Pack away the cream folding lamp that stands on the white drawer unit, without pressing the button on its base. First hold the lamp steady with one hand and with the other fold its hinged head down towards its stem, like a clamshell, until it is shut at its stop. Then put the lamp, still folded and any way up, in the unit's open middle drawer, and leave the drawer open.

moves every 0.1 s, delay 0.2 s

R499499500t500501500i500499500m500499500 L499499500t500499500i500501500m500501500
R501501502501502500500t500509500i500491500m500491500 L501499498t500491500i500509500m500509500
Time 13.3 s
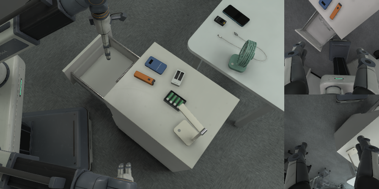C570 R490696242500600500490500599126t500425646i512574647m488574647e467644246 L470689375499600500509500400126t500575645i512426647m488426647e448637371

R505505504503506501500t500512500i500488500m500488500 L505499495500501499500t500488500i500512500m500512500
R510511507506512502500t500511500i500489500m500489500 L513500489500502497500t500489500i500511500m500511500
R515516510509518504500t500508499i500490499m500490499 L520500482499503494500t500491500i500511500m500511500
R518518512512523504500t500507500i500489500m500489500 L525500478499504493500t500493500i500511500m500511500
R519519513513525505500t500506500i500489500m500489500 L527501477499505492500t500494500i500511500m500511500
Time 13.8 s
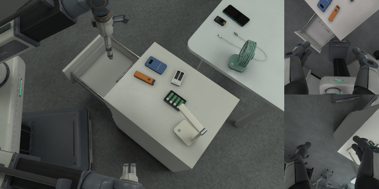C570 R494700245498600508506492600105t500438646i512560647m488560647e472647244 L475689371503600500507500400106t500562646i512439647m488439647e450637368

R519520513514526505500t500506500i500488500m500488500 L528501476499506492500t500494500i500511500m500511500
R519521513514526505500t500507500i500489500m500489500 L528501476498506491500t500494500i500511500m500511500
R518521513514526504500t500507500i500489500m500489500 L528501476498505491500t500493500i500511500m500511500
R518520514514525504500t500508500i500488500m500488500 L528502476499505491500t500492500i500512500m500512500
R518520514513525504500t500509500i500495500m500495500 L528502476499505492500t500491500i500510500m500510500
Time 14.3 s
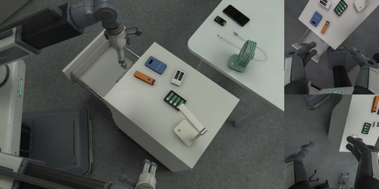C570 R505712252499594533550472582079t500448646i512544647m488544647e482659237 L490690358517599496497497400080t500553646i512456647m488456647e457639359

R518520514513526505500t500509500i500495500m500495500 L528502476499505492500t500491500i500505500m500505500
R518520514514526505500t500509500 L528502477499505491500t500491500i500504500m500504500
R518520514514526504500t500509500 L528502476498505491500t500491500
R518521514513526504500t500506499i500492499m500492499 L528502477498505491500t500498499i500504499m500504499
R517520514513526505500t500503500i500499500m500499500 L528502477499505491500t500487498i500512498m500512498
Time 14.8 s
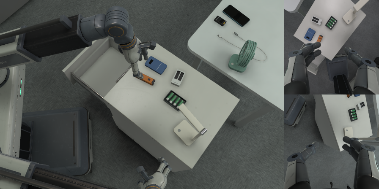C570 R517724260513583555585462537057t500462646i512536647m488536647e484674233 L507692344531595492486496401056t500539646i512466647m488466647e464642351

R517520514514526505500t500509499i500493499m500493499 L528503477499505491500t500496499i500503499m500503499
R517520514514526504500t500501500i500503500m500503500 L528503477499505492500t500486498i500508499m500508499
R518520515513526504500 L527504477499506492500t500503501i500494501m500494501
R518520515513526505500t500496500 L527505477499506491500
R518520516513526505500 L528505477498505491500
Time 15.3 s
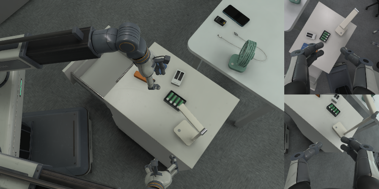C570 R527735268534570563594468486051t500466645i512534646m488534646e482689235 L523695332543589486476497403042t500530645i512471646m488471646e471646343

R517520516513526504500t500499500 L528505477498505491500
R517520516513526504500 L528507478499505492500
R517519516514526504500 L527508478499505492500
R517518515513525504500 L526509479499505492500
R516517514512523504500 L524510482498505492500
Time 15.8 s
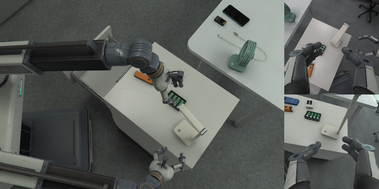C570 R537745275554560559580483443054t500464645i512535646m488535646e479704244 L536699320553583481468498405051t500535646i512467647m488467647e480653336

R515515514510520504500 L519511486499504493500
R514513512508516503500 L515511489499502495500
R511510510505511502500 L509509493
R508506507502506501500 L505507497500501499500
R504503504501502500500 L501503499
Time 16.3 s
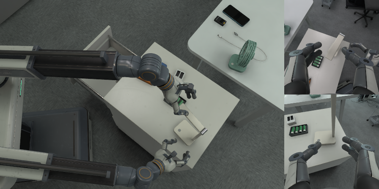C570 R545753281568555549558500419054t500464645i512535646m488535646e479714254 L546705313559577476463500407051t500535646i512467647m488467647e486661332

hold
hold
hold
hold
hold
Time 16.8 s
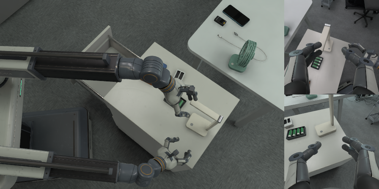C570 R546754282569555548557500418054t500464645i512535646m488535646e480715255 L547706313559577476462500408051t500535646i512467647m488467647e486662332

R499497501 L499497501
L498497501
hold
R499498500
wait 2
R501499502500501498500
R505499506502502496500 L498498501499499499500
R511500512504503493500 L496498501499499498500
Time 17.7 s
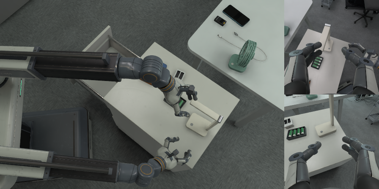C570 R546753282569554548557500418054t500464645i512535646m488535646e480715255 L547705313559577476462500408051t500535646i512467647m488467647e486662332

R518501518506504489500 L495498502499498496500
R521502520508506487500 L495498502499498496500
R521503520508506487500 L494498502498498496500
R520502519507506487500 L494498502498498496500
R518501517507505488500 L493498502499498495500
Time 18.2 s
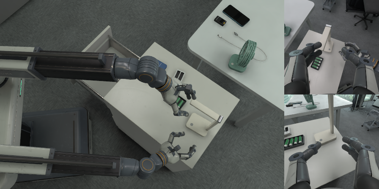C570 R555754289580538547550500414054t500464645i512535646m488535646e482725263 L545705313563573476464500407051t500535646i512467647m488467647e481663332

R515501515506505490500 L494498501499498495500
R513500512505504491500 L495498501499498496500
R510500510504503493500 L496498501499499497500
R507500506503502495500 L497498501499499498500
R504499504
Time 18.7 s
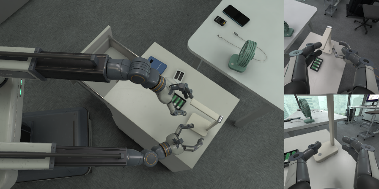C570 R564755297589518543543500410054t500464645i512535646m488535646e486736271 L543705314570568477468500405051t500535646i512467647m488467647e475666333

R501498502
hold
hold
hold
hold
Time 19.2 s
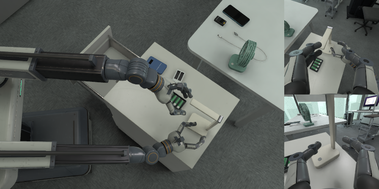C570 R566755298590514542542500409054t500464645i512535646m488535646e487737272 L543705314571567476468500405051t500535646i512467647m488467647e475666333

R499498500
Re500501500 L498498500e500501500
hold
Re500501500 Le500501500
Re500500500 Le501501500
R499498500e500502500 Le501503501
Re499502500 Le501503500
Re499502500 Le501502501
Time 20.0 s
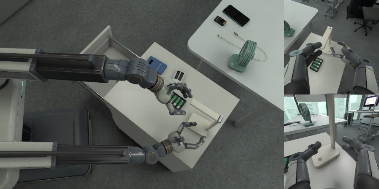C570 R566755298590514542542500409054t500464645i512535646m488535646e487738272 L542705314570567476468500405051t500535646i512467647m488467647e475667333

Re500502500 L499497500e501501500
Re499503500 Le501503500
Re499504500 Le501503500
Re500503500 Le501503500
Re499504500 Le501503500
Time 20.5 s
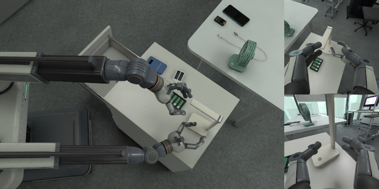C570 R566755298590514542542500409054t500464645i512535646m488535646e486739272 L542704314571567476468500405051t500535646i512467647m488467647e475669333

Re500503500 Le501503500
Re500503500 Le501503501
Re500504500 Le501503500
Re500504500 Le501503500
Re500504500 Le501503500
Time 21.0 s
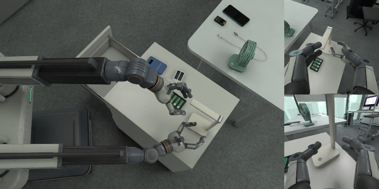C570 R566755298590514542542500409054t500464645i512535646m488535646e486741272 L542704314570567476468500405051t500535646i512467647m488467647e476670333

R500498500e500504500 Le501503500
Re500504500 Le501503501
Re500504500 Le501503501
Re499504500 Le501502501
Re500503501 L499499500e501503500
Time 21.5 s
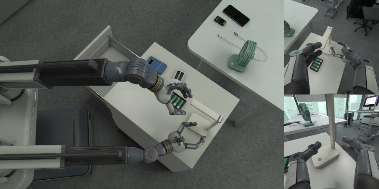C570 R566755298590514542542500409054t500464645i512535646m488535646e486743272 L542704314570567476468500405051t500535646i512467647m488467647e476672333

R499499500
Re500504501 L499500500e500503500
hold
Re500503501 Le501503500
hold
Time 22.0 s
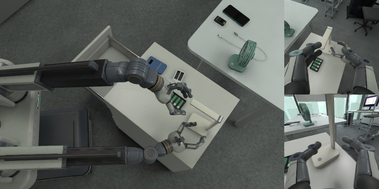C570 R566755298590514542542500409054t500464645i512535646m488535646e486744272 L542705314571567476468500405051t500535646i512467647m488467647e476673333

hold
hold
hold
hold
R504500502t500505500i500495500m500495500 Lt500495500i500505500m500505500
R509500504
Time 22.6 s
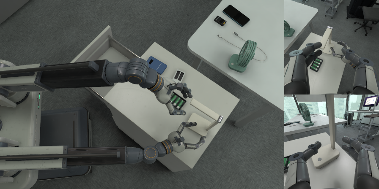C570 R566755298590514542542500409054t500464645i512535646m488535646e486744272 L543705314571567476468500405051t500535646i512467647m488467647e476673333

R515501507 Lt500495500i500505500m500505500
R519501508t500505500i500495500m500495500 Lt500494500i500505500m500505500
R520501509t500505500i500495500m500495500 Lt500494500i500505500m500505500
R519501509t500505500i500495500m500495500 Lt500494500i500505500m500505500
R516501508t500505500i500495500m500495500 Lt500494500i500505500m500505500
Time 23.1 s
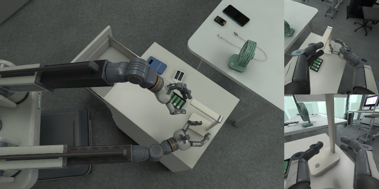C570 R574756301590514542542500409041t500471645i512529646m488529646e494745274 L543705314571567476468500405037t500527646i512473647m488473647e476673333

R513501506t500505500i500495500m500495500 Lt500494500i500505500m500505500
R509500504t500505500i500495500m500495500 Lt500494500i500505500m500505500
R505499503t500505500i500495500m500495500 Lt500494500i500505500m500505500
R502499502t500504500i500495500m500495500 Lt500494500i500505500m500505500
Rt500504500i500495500m500495500 Lt500494500i500505500m500505500
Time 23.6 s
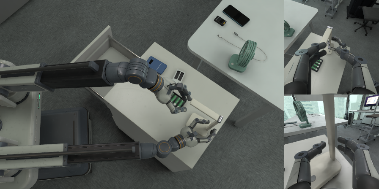C570 R580757304590514542542500409026t500478645i512522646m488522646e500746277 L543705314571567476468500405021t500519646i512480647m488480647e476673333

Rt500504500i500495500m500495500 Lt500494500i500505500m500505500
Rt500504500i500495500m500495500 Lt500494500i500505500m500505500
Rt500504500i500495500m500495500 Lt500494500i500505500m500505500
Rt500504500i500495500m500499500 Lt500494500i500505500m500505500
Rt500499500i500495500m500501500 Lt500495500i500505500m500505500
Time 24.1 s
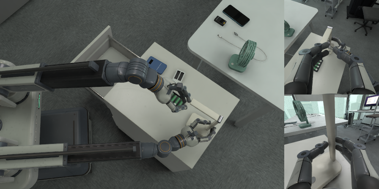C570 R581757304590514542542500409014t500484645i512514647m488516647e501746277 L543705314571567476468500405004t500509646i512488647m488488647e476673333

Rt500505498i500496498m500495498 Li500505500m500505500
Rt500517492i500488494m500485494 Li500505500m500505500
Rt500527486i500480490m500477490 Lt500497498i500502499m500502499
Rt500529483i500478489m500476489 Lt500488494i500509496m500509496
R497498499t500528484 Lt500479487i500516491m500516491
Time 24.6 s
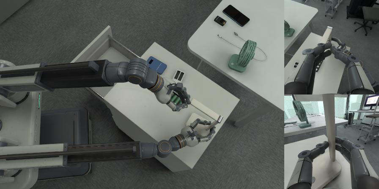C570 R581757304590514542542500409009t500486644i512512646m488514646e501746277 L543705314571567476468500405000t500505646i512493647m488493647e476673333

R494498497 Lt500476485i500519490m500519490
R489498495 Lt500484490i500513493m500513493
R484498493 Lt500491495i500508497m500508497
R477498490 Lt500498498i500502499m500502499
R473497488 Lt500503501i500498501m500498501
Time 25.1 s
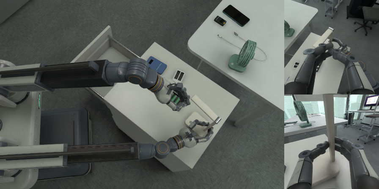C570 R577757303590514542542500409007t500487644i512510645m488511645e497746275 L543705314571567476468500405000t500500643i512496645m488496645e476673333

R470497486m500481492
R469497486
R472497487 Lt500501500i500499500m500499500
R477497489
R484497493
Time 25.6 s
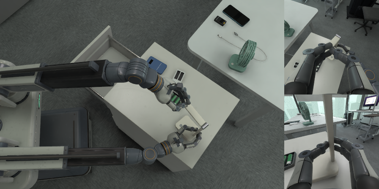C570 R561757296590514542542500409006t500487644i512510644m488511645e482746270 L543705314571567476468500405000t500503644i512494646m488494646e476673333

R490498496i500482492
R495498499
hold
Lt500499500
Li500501500m500501500
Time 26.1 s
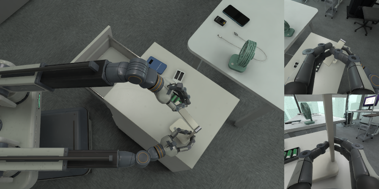C570 R557757294590514542542500409007t500487644i512510644m488511645e477746268 L543705314571567476468500405000t500503644i512494646m488494646e476673333

Rt500522488i500486494m500486494
Rt500508497i500495498m500495498
Rt500499500i500501500m500501500
Rt500498500i500502500m500502500
Rt500497500i500503500m500503500
R499498500t500496500i500504500m500504500
Rt500493500i500508501m500507501 Lt500499500
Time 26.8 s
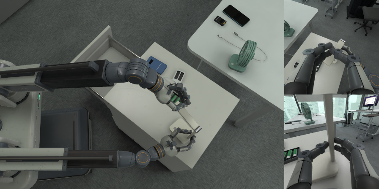C570 R557757294590514542542500409012t500484645i512512645m488513645e478746268 L543705314571567476468500405000t500503644i512494646m488494646e476673333

Rt500495500m500507501
Ri500506501
Rt500498501
Ri500502501
R499500500499499501500m500501500 L498499500
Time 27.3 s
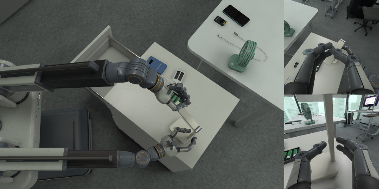C570 R557757294590514542542500409026t500478645i512520646m488521646e478746268 L543705314571567476468500405000t500502644i512494646m488494646e477673333

R500502500498498503500 L498500500500501500500
R500504500496496507500 L499502500
R500506500494494510500 L499504501500502500500
R500507499493493511500 L498505500500502500500
R500508498492493511500 L498506500500502500500
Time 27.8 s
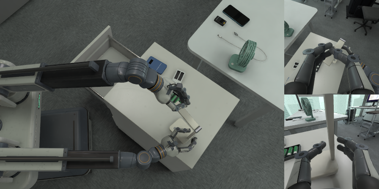C570 R558759294586524546547500412028t500477646i512522647m488522646e480743266 L542706314570567475467500406000t500502644i512494646m488494646e476674333

R500508498492492512500 L498506499500502500500
R500508499492492512500 L498505500500503500500
R500507500493493511500 L498504500
R500507500494494510500 L499503500500502500500
R500504500495496507500 L499502500
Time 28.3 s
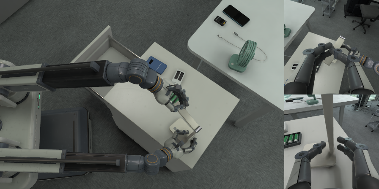C570 R558765294572547551559499419028t500477646i512522647m488522646e488736263 L542709314569567473463500407000t500502644i512494646m488494646e476677335

R500502500497497505500
hold
hold
L499499500
hold
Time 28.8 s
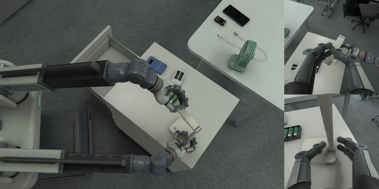C570 R558767294565555552562500422028t500477646i512522647m488522646e493733262 L542711314569567472462500408000t500502644i512494646m488494646e477678335

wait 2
Rt500506500i500495500m500496501
R500499501
Rt500506500i500495500m500496500
Rt500506500i500495500m500494500
Rt500506500i500495500m500494500
Rt500506500i500495500
Rt500501500i500495500m500494500
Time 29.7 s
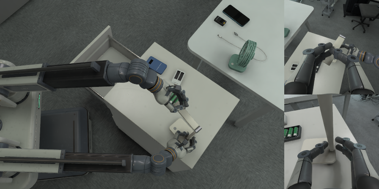C570 R558767294565555552562500422015t500484646i512516647m488516647e493734263 L542711314569567472462500408000t500502644i512494646m488494646e477678335

Ri500494500m500494500
Rt500508497i500495498m500494498
R499498501t500521490i500487494m500487494
Rt500531482i500480489m500480489
Rt500532480i500478488m500477487
Rt500531481i500477488m500476487 L498499501
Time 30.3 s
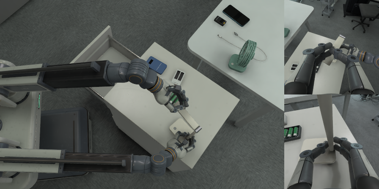C570 R558767294565555552562500422007t500488646i512511647m488512647e493734263 L542711314569567472462500408000t500502644i512494646m488494646e477678335

L498502501
L498507502
L497513502
L496519503499499499500
L495523504498499498500
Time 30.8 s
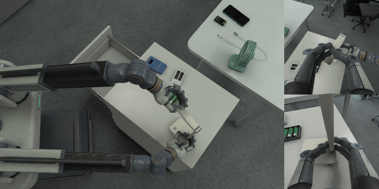C570 R558767294565555552562500422005t500489645i512511646m488511647e493734263 L541714315569567472462500408000t500502644i512494646m488494646e476681335

L496524505497499497500
L497525503497500497500
L499526501497500497500
L500526499497500498500
L501525497497500498500
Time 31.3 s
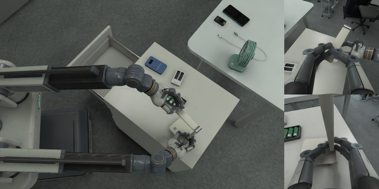C570 R558767294565555552562500422005t500489645i512511646m488511647e493734263 L540727316572563469463497407000t500502644i512494646m488494646e472695338

L503524495497500497500
L504524493497500497500
L505523492497500497500
L507522491497500498500
L508521489497500498500
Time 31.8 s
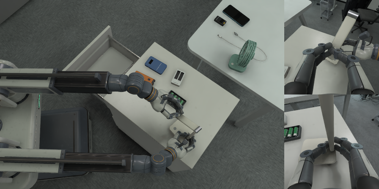C570 R558767294565555552562500422005t500489645i512511646m488511647e493734263 L542740313574558466463494407000t500502644i512494646m488494646e472709337

L509518488497500497500
L508516488497500497500
L508513489498500498500
L507509490498500498500
L506506491
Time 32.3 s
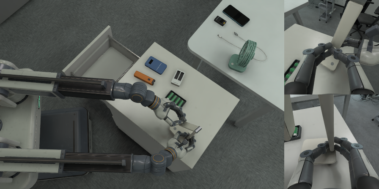C570 R558767294565555552562500422005t500489645i512511646m488511647e493734263 L547751307577553463462490408000t500502644i512494646m488494646e475719334

L505504493499500499500
L503503494499500499500
L502501497
L501500498
hold
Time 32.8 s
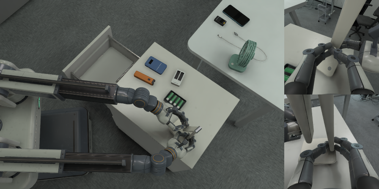C570 R558767294565555552562500422005t500489645i512511646m488511647e493734263 L550753303577551462462490408000t500502644i512494646m488494646e478723331

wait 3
L500499499499500500500
L501499498
L501500497
R499498500 L499498500t500490495i500509496m500509496
Lt500480487i500517491m500517491
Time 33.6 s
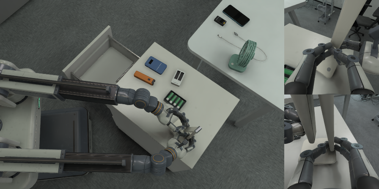C570 R558767294565555552562500422005t500489645i512511646m488511647e493734263 L550753303577551462462489408000t500502644i512494646m488494646e478723330

L499498501t500475483i500522488m500522488
hold
Lt500479484i500519489m500519489
Li500517490m500517490
Lt500482486i500516491m500516491
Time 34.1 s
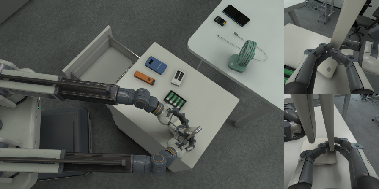C570 R558767294565555552562500422005t500489645i512511646m488511647e493734263 L550753303577551462462489408000t500497641i512498644m488498644e478723331

L496495503500500499500t500492492i500506496m500506496
L491491508t500523504i500479504m500479504
R499495501 L482482515500499498500t500552505i500454505m500454505
R499490501t500530482i500476487 L475473523501498497500t500558504i500447503m500447503
R496481505 L470466528502496496500t500543501i500460500m500460500
R493474509 L469464530502495496500t500520498i500480497m500480497
R486469519500499500500 L470463532502495496500t500506499i500494498m500494498
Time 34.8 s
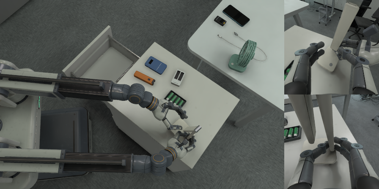C570 R558764295565555552562500422006t500489645i512510646m488512647e492731263 L541744312581548465465491407083t500551646i512451649m488451649e467717337

R480469530501497501500 L471462533502495496500
R475474539501497501500 L473461533502495495500
R472481543501497501500 L474461533503494495500t500499500
R470486545501497501500 L475462534503494496500
R470490545501496501500 L475462535503494496500i500501499m500501499
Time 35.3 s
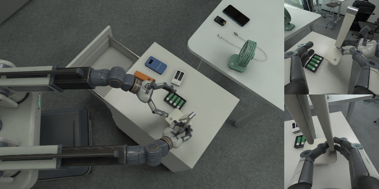C570 R549752308563555554565501424006t500489645i512510646m488512647e484721276 L528726328586543473472497404095t500556645i512445647m488445647e450704347

R470493545501496501500i500478489m500475487 L475464535503495496500
R470495545501496501500 L474465536503494496500
R470496546502496501500 L473466537503494496500
R470497546502496501500 L473466537503494496500
R470498546501496501500 L473468538503494496500
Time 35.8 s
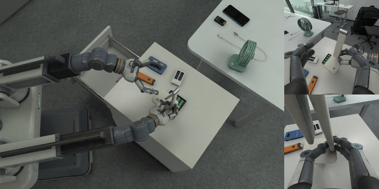C570 R534750333559555559570503428006t500489645i512510646m488512647e473719293 L516708347591538485482503402093t500556645i512446646m488446646e435693357

R469498546501497501500 L473469539503493496500
R469498546501497501500 L472470539504493496500
R469498546501496501500 L472470538504493496500
R470498545501496501500 L474472536503494497500
R470499545501496501500 L477475532503494497500
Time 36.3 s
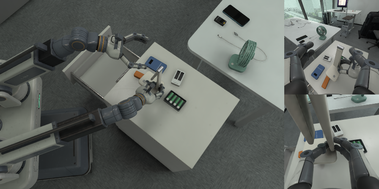C570 R518750360554555564574505433006t500489645i512510646m488512647e462719311 L501691369595531498495511401093t500556645i512446646m488446646e422684367

R470499546501496501500 L482482524
R470499546501496501500 L488488516502498498500
R470499546501497501500 L493493508501498499500
R469499545501497501500 L497496502
R470499545502496501500 L499498499500500500500
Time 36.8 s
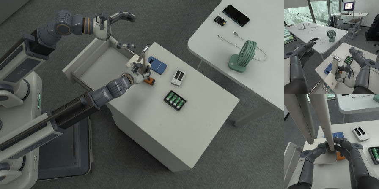C570 R504751382549555567578506438006t500489645i512510646m488512647e452720329 L494683381596528505501514401093t500556645i512446646m488446646e415680373

R470499545502496501500
R470500545501496501500
R469501545501496501500
R470504545501497501500
R471508544501497501500
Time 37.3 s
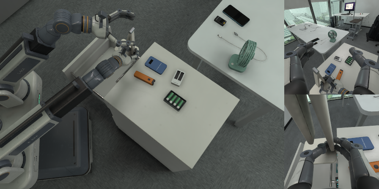C570 R489752406544555571582508443006t500489645i512510646m488512647e443721348 L494682381596528505501514401093t500556645i512446646m488446646e415679373

R472515542501496501500
R473522539501496501500
R475529536501496501500
R478535532501496501500
R482540527501497501500t500530483m500474486
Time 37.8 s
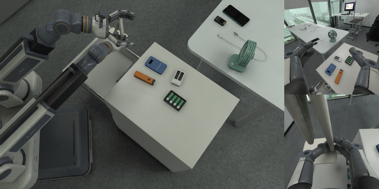C570 R475760429539555574585509448006t500489645i512510646m488512647e435729366 L494682381596528505501514401093t500556645i512446646m488446646e415679373

R484544522501497501500
R487547517501496501500
R490549513501496501500
R492550510501496501500
R493551507501497501500
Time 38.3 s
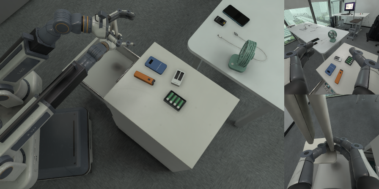C570 R467784442534555577588511453006t500488646i512510646m488512647e432750375 L494682381596528505501514401093t500556645i512446646m488446646e415679373

R496550504501497501500
R497548502501497501500
R499539501501498501500
R499526499501498501500
R499512499
